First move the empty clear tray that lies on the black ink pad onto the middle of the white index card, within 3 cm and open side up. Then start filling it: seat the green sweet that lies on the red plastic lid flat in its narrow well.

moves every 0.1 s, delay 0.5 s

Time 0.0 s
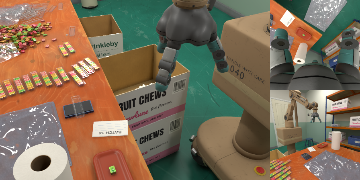C537 R523563362500600500542500409133t500420620i570540620m430540620e597464424

hold
R496503503500501500500t500504500i497498500m503498500
R490508508500502500500t500507500i494496500m506496500
R481515516500504500500t500510500i491495500m509495500
R473521522500506500500t500511499i491495499m509495499
R467526527500508500500t500511499i491495499m509495499
R464529529500509500500t500511499i491495499m509495499
R462529530500510500500t500511500i491495500m509495500
R462529531500510500500t500511500i490494500m510494500
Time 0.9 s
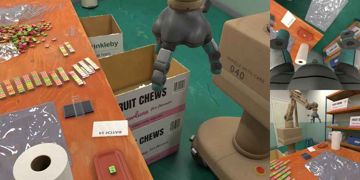C537 R520565364500600500540500408129t500425620i565537620m435537620e595465424

R462530531501510501500t500501500i497498500m503498500
R462530531501510501500t500507500i491495500m509495500
R462530530500510500500t500502500i499499500m501499500
R462530530500510500500t500505500i496498500m504498500
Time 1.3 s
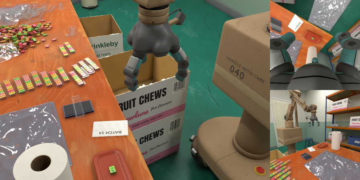C537 R506576375500600500530500404104t500438619i554531619m446531619e586469423

R462530531500510501500t500505499i493496499m507496499
R462530531500510501500t500513498i483490496m517490496
R463530530500509500500t500501500i499499500m501499500
R463531529501509500500t500498501
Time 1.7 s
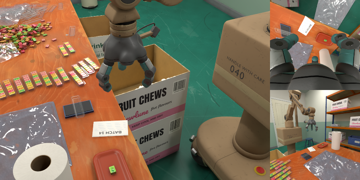C537 R491589388500600500516500401087t500446619i547527620m453527620e573478424

R464532529501510500500
R465534529500510501500
R468535526500509501500
R473535522500507501500
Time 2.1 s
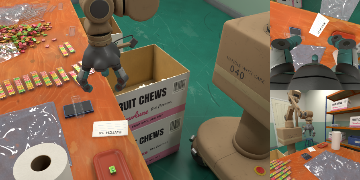C537 R473603402500600499500499400065t500455618i536521618m464521618e557494429

R480530516500505500500
R487522510500503500500
R493513505
R498505502
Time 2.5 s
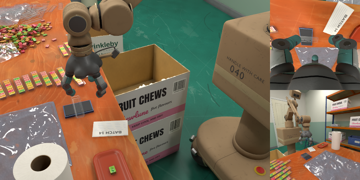C537 R459618414500600500486500401078t500450620i543525619m457525619e547510433

hold
hold
hold
hold
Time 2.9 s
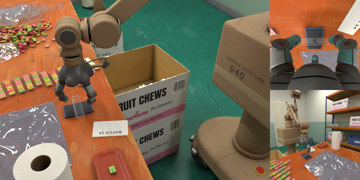C537 R453627419501600500481500402079t500450620i543525619m457525619e543521435

hold
hold
R500499500
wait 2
R500501500
R500510499t500504500i497498500m503498500
R499519499t500507500i494496500m506496500
R499520499t500510500i491495500m509495500
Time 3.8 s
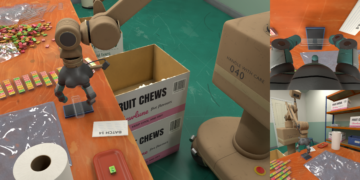C537 R452628419500600500481500402079t500450620i543525619m457525619e543522435

R499514499t500512500i490494500m510494500
R500506500t500512500i490494500m510494500
R500502500t500512500i490494500m510494500
Rt500512500i489494500m511494500
Rt500512500i489494500m511494500
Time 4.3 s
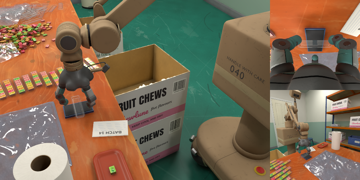C537 R452632419500600500481500402074t500453620i541524620m459524620e542526435

Rt500506500i490494500m510494500
Rt500506499i494497499m500500499
Rt500502499i497498498m504498498
R500501500t500506497i494497496m509495495
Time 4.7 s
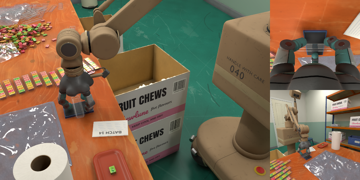C537 R452635419500600500481500402049t500466620i531518620m469518620e541529435

R500499500t500507497i492495495m512493494
Rt500507497i491495495m512493494
R500499500
hold
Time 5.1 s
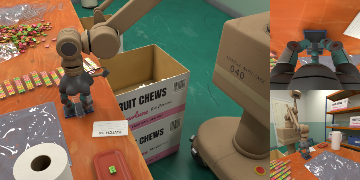C537 R452635419500600500481500402032t500476620i522513621m475514622e542529435

R500498500
R500497500
R501496500
R501496500
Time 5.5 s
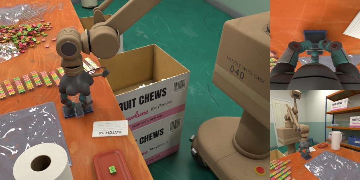C537 R452635419500600500481500402025t500480619i519511619m477513621e542529435

hold
hold
hold
R504492497
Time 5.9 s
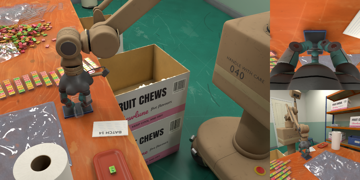C537 R452634418500600500481500402023t500481618i517510618m476514621e542528435

R510486493
R521486484
R530490476
R538495470
R542499468
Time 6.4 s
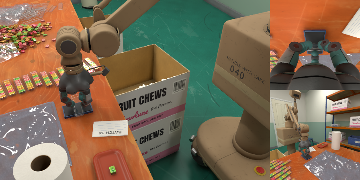C537 R452633418500600500481500402023t500481618i517510618m476514621e542527435

R542504467
R539507469
R528513478
R517516487
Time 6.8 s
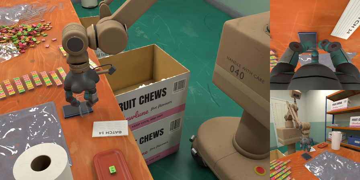C537 R459629412500600500481500402023t500481618i517510618m476514621e545518432

R508516494
R503511498500500500500
R500506500
hold
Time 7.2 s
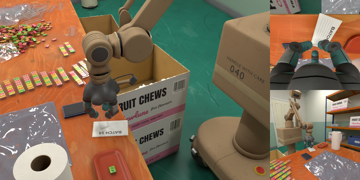C537 R476630399500600500481500402023t500481618i517510618m476514621e550510424

hold
hold
R500498500t500502499i497498498m510494495
Rt500496500i502501499m504498496
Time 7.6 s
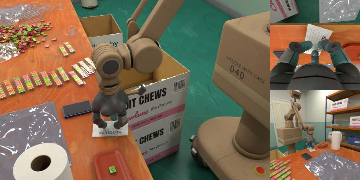C537 R481636396500600500481500402023t500481618i517510618m476514621e550513421

R501497500t500489501i509505501m498501498
R500496500t500487502i511506502m496503499
R500493500t500487502i511506502m495503499
R500491500t500493501i506504501
R501488496499500501500t500498500m498501500
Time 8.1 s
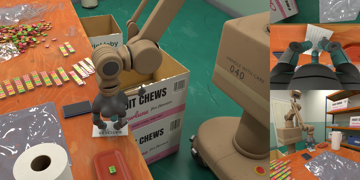C537 R480636396500600500481500402023t500481618i517510618m476514621e550513421

R501484490498500504500i501500500
R502482478496500508500
R502482467494499511500
R503486457493499514500
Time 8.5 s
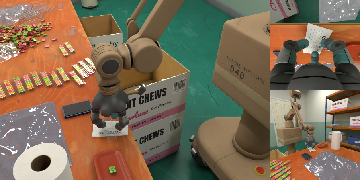C537 R480635395500600500481500402039t500470620i525515619m474515619e550512421

R503491451492499516500
R503495448491499517500
R503498449491499516500
R503500454492500515500
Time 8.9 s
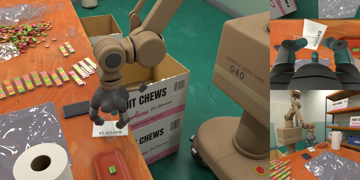C537 R481629391494600497481496402045t500467620i528516619m472516619e553506420

R503503460494500513500
R502503470495500509500
R501503480497499506500
R500501490
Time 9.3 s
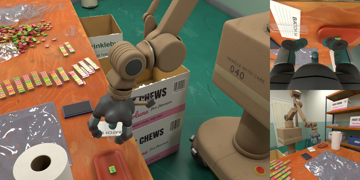C537 R482625369471595485486480403044t500467620i528516619m472516619e560503411

hold
R500500500
hold
hold
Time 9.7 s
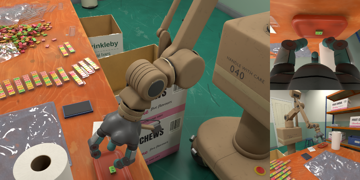C537 R482625355457588479489472405044t500467620i528516619m472516619e562505405

hold
R501505500500501500500t500504500i497499500m503498500
R501511500500502500500t500507500i494497500m506497500
R501514500500502500500t500510500i492495500m509495500
R500513500500502500500t500511500i490494502m510494502
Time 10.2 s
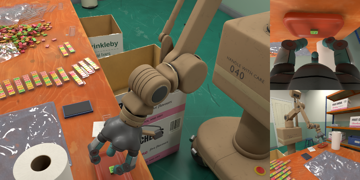C537 R483626353455587477491470405044t500467620i528516619m472516619e562506404

R500510500t500512500i488493502m512493502
R500508500t500511500i488493500m511494500
Rt500503498i493496496m507496498
Rt500504497i491495496m509495496
Rt500503497i492495496m507496496
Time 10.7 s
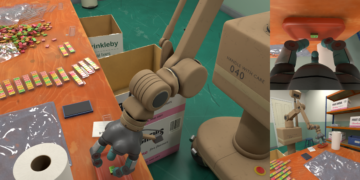C537 R483630353455587478489470405035t500473620i524514620m476514620e561509403

hold
hold
hold
hold
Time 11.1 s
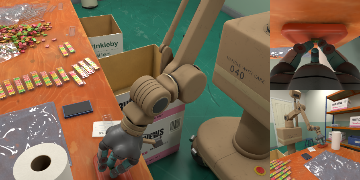C537 R483633353455586479488470405012t500485620i515509623m486508622e560512402

R500499500
hold
R500498500t500503498i498499499
Rt500502499i499499500m499501501
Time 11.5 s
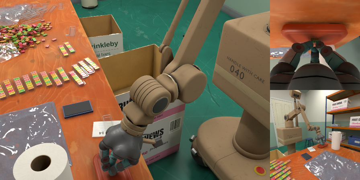C537 R483633353455587479488470405005t500484619i511506621m492505619e560512402

R501497500
R501495500
R500493500
R500490500
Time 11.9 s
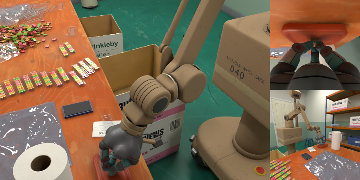C537 R483633353455587479488470405005t500484619i511506621m492505619e560512402

R500488501
R500488500
R500490500
hold
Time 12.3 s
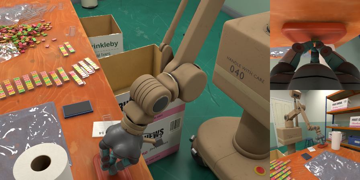C537 R483632353455587479488470405006t500484619i511506621m490506620e561511402

hold
hold
hold
hold
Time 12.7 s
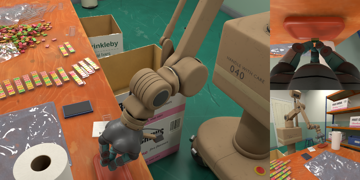C537 R483627353455587479488470405006t500484619i511506621m490506620e562507403

R499498508
R498497517
R497496528500501500500
R496497536501502500500
R495498543501503501500
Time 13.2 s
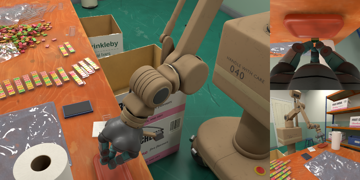C537 R483626353455587479488470405006t500484619i511506621m490506620e562506403

R494499547501503501500
R494501549501503500500
R494503548501503500500
R494506543501502500500
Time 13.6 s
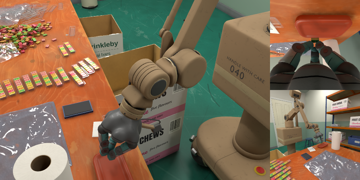C537 R482625361455587479487470405006t500484619i511506621m490506620e561504406

R495507537501502500500
R497508527501502500500
R498507517
R499504508
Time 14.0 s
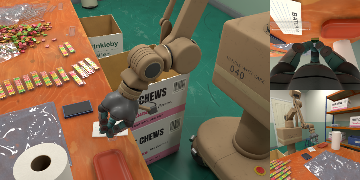C537 R480625380453586482484471406006t500484619i511506621m490506620e558501415

hold
hold
hold
R500504500500501500500
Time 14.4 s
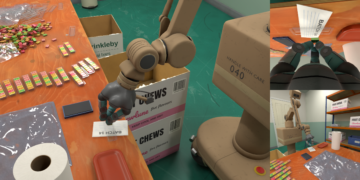C537 R478629394452586484481472406006t500484619i511506621m490506620e555502422

R499508499
R499510499500501500500
R499509500500501500500
R500508500500501500500
R500507500
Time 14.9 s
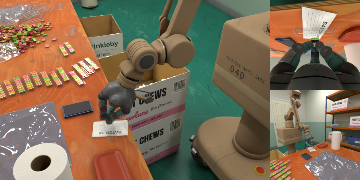C537 R478629395452587484481472406006t500484619i511506621m490506620e554503422

R500505500
R500503500
hold
hold
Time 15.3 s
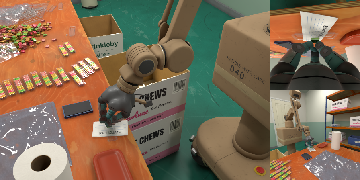C537 R477633395452587485480472406006t500484619i511506621m490506620e552506422

hold
Rt500500499i501501501m498501501
R500499500t500492501i508505502m491505503
R500497500t500484501i516509500m482510502
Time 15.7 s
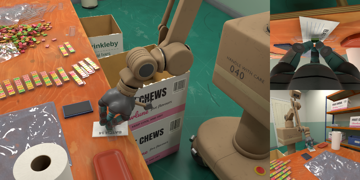C537 R477635395452587485479472406006t500484619i511506621m490506620e552509421

R500496500t500482501i515509498m481511500
R500495500t500486500i516509499m487508497
R501493500i511506499m487507498
R503488501m492504499
R506483502
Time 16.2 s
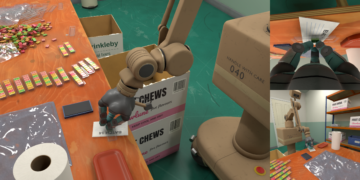C537 R477635395452587485479472406008t500483619i512507621m489506621e552509421

R510476503
R513470504
R514467504
R514468504
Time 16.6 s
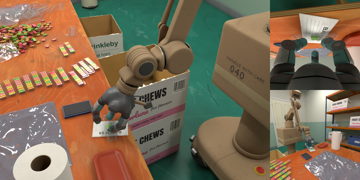C537 R477633394452587485479472406043t500466620i527515620m474515620e552507421

R512473503
R509479502
R506485502
R504490501
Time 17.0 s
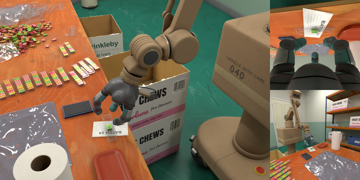C537 R481624396452587485479473406050t500464620i530517620m470518620e557498423

R502495501
hold
hold
hold
